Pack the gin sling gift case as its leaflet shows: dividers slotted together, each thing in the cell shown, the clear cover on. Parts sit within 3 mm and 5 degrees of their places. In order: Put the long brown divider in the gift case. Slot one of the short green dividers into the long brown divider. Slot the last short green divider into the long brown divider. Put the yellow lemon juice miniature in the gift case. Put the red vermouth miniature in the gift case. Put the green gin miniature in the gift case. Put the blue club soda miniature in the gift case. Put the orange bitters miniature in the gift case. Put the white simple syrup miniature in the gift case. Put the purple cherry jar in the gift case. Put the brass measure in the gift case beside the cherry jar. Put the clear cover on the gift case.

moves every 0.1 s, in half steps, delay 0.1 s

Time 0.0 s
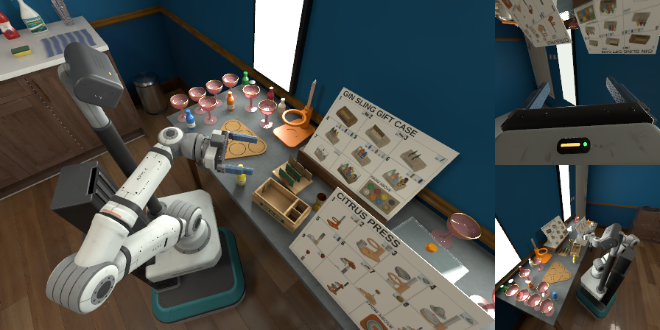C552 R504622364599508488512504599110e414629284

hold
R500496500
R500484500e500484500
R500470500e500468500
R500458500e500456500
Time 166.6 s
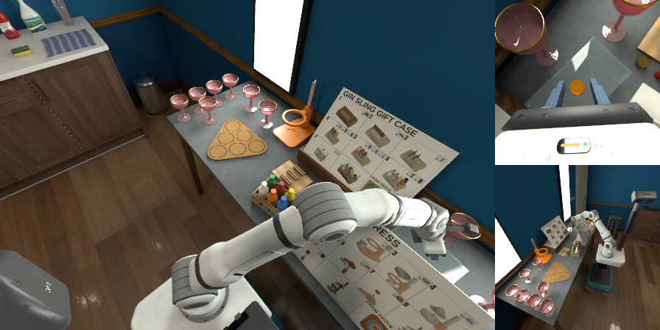C552 R649689319553584489479500402048e535600307

R500498500500500500460
R500498500500500500460
R500500500500500500464
R500500500
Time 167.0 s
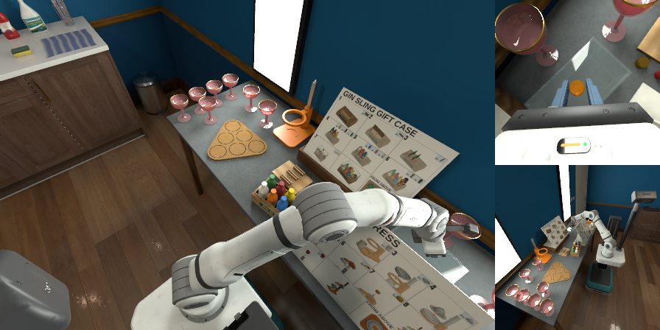C552 R649689318553584489479500402028e534600307

hold
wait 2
R498476498
R494450494
R487418487
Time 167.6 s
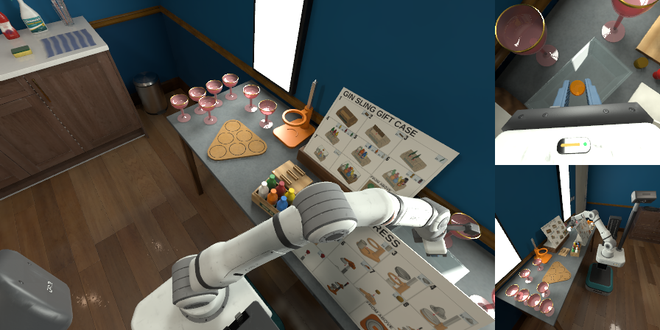C552 R649686318553584489479500402028e534600307

R479400483
R473392483
R467392488
R460394498500498498500
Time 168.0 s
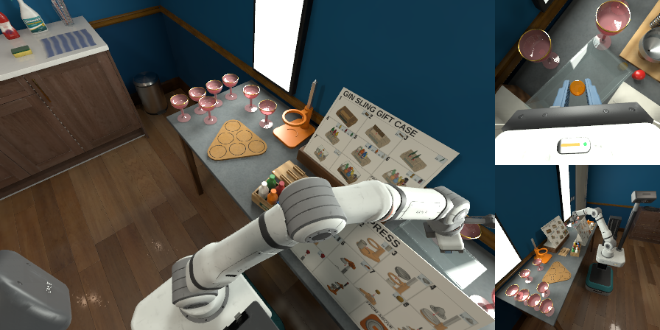C552 R644666315553584489479500402028e526591304

R454396507500496498500
R447400515500494498500
R443406525500494498500
R438414533500494498500
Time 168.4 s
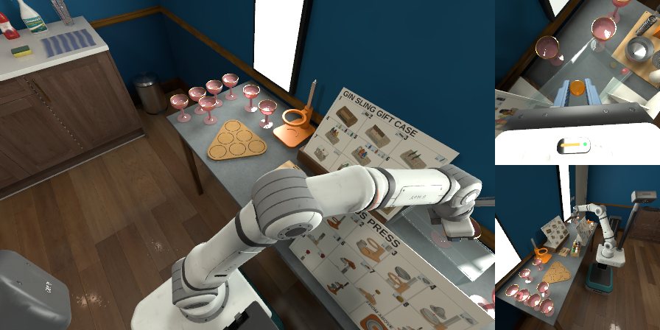C552 R634645317554584491482501402028e513582302

R432422542500492498500
R427430548500492498500
R423436554500492498500
R421444558500492498500
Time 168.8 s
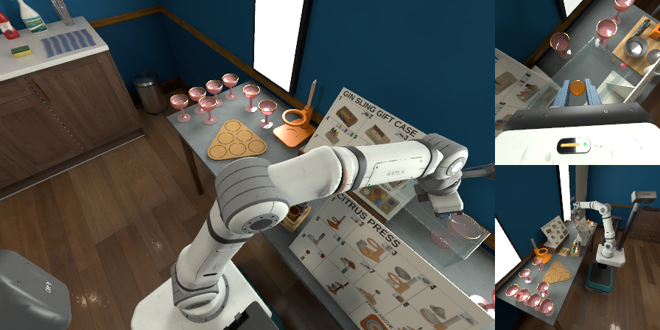C552 R620630325556583493487501401028e499575302

R419450560500492498500
R417456560500492500500
R413460559500494500500
R413464559500494498500
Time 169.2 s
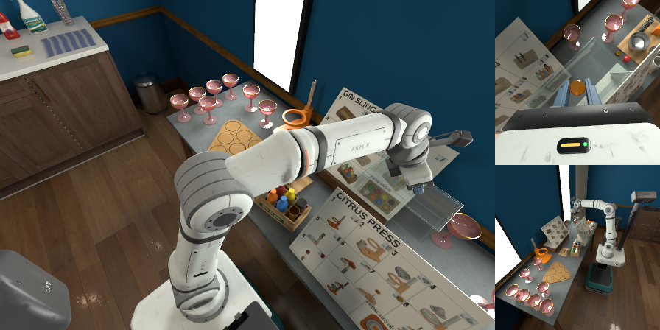C552 R602620338556582496493501400028e485571302

R411468559500494498500
R407472557
R407476557500496500500
R405480555500496500500
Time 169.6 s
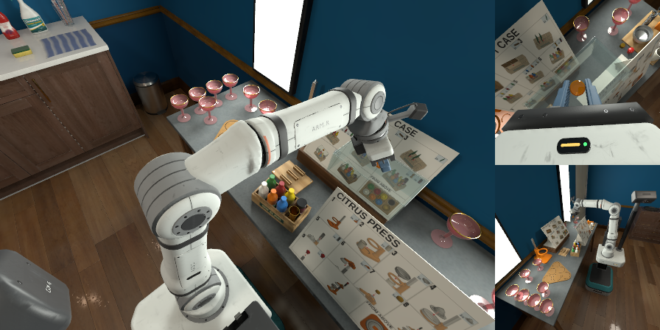C552 R583613350557582498496501400028e473569299

R403486555502496502500
R403492553502496502500
R403498553500496500500
R401510551500494500500
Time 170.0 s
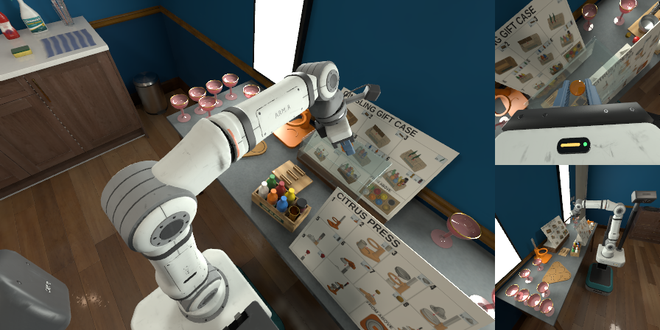C552 R563611361557582500499501400028e465568295

R401524545500494500500
R410546535500492500500
R422568526500490500500
R441588515500490500500
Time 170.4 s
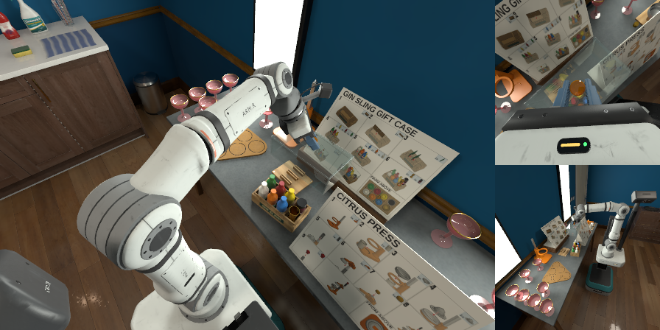C552 R544618370557582503503501400028e461568290

R458598504500492498500
R470604496500492500500
R476606493500494500500
R480606491500496500500
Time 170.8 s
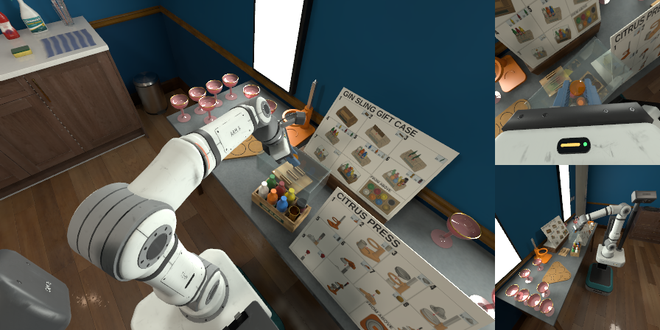C552 R535639371558581507510501400028e459568286

R484606491500496500500
R488602493
R494594496
R498572498
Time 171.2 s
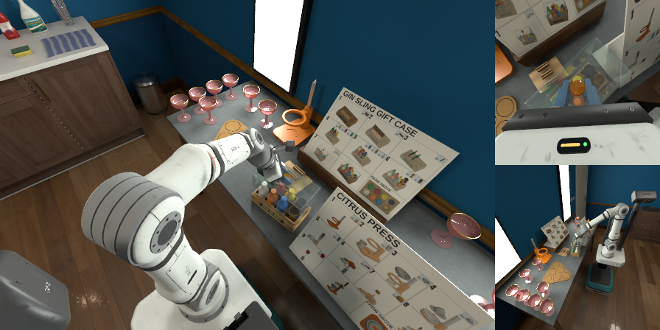C552 R533662369558581508512502401028e462568291

R498546498
R498520498
hold
hold
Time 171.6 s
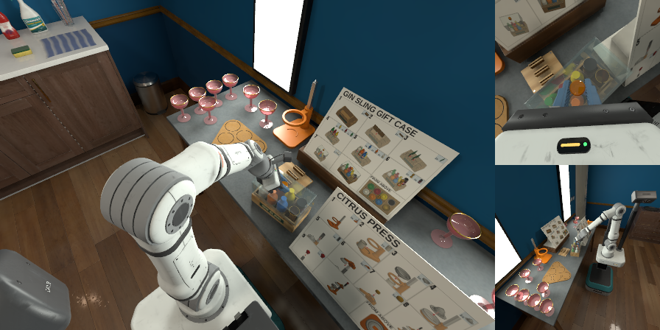C552 R533671369558581508512501401028e465568297

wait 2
R498498500
R498502502
R498506504
R500508502
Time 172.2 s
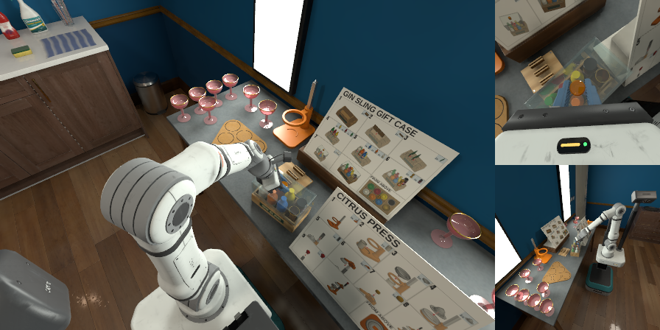C552 R532671369558581508512501401028e465568297

R500506500
R502504500
R506502500
R508502500498500504500
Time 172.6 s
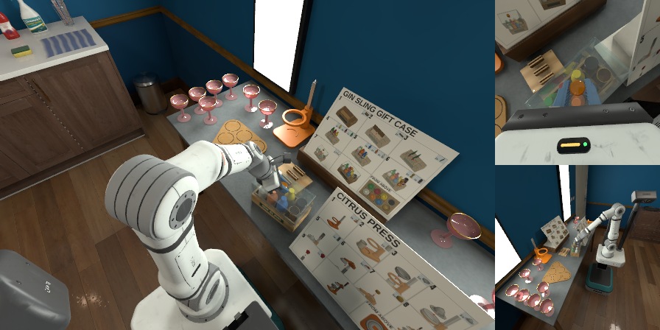C552 R533673370557581508512502401028e466568299

R508504502496500506500
R506506502496500506500
R500506500
R498504498
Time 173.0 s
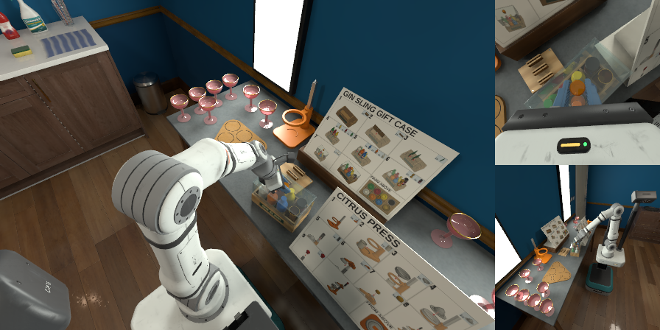C552 R534675370554584507512500401028e467568301

R498504498
hold
hold
R500498500500500500500
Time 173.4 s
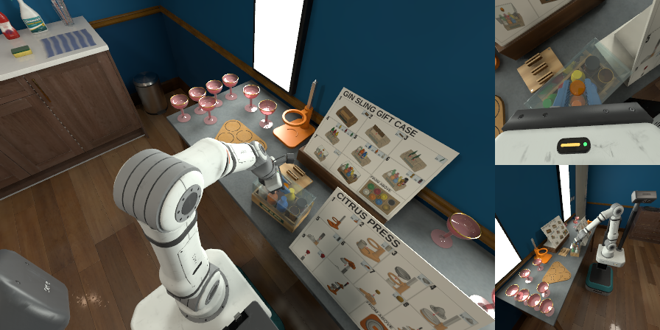C552 R534675370554584507512500401028e467568301

hold
hold
hold
hold
R500500500500500500516
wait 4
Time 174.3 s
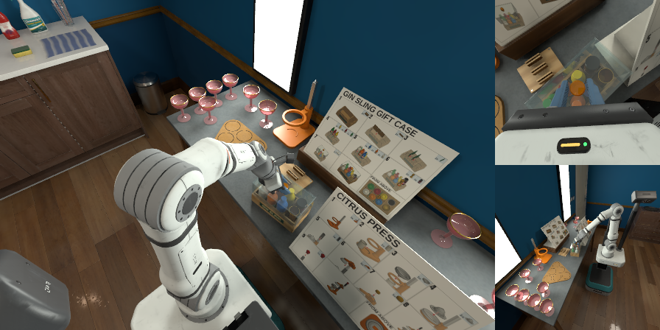C552 R534675370555584507512500401039e467568301

hold
R498490498
R494472498500500502500
R484450497
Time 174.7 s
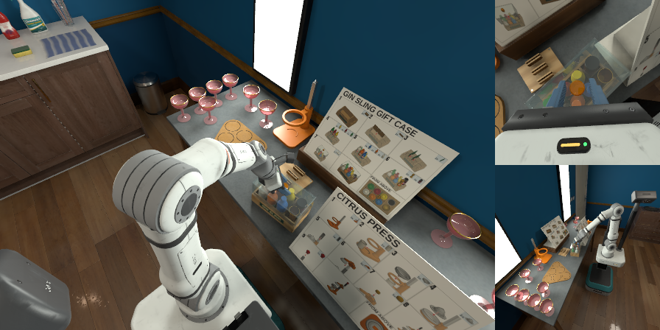C552 R533674370554584507512500401044e467568301

R472428496
R460416496
R454416494
R460428496
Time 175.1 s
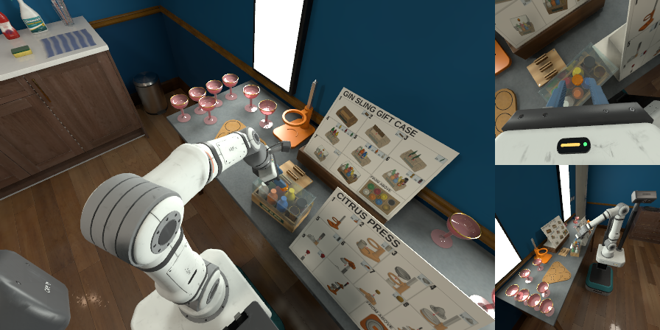C552 R527659369554584507512500401044e462568290

R470448496
R482468499
R492486500
R498496500
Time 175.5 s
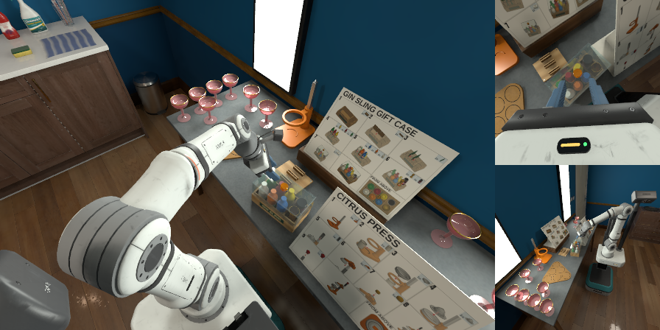C552 R521649369554584507512500401044e459568282

hold
hold
hold
hold
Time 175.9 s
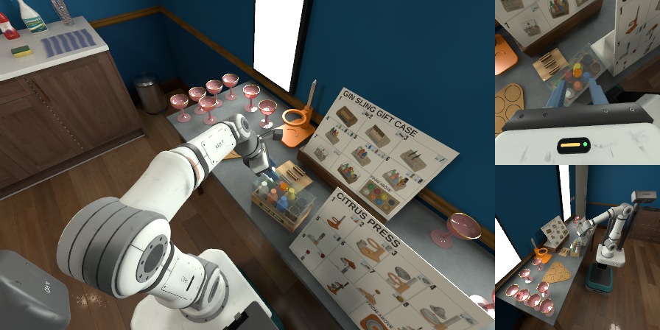C552 R521649368554584507512500401044e459569282

hold
hold
hold
hold
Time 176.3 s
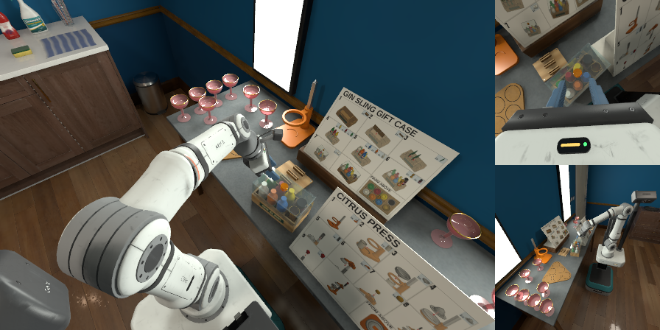C552 R521649369554584507512500401044e459569282

done
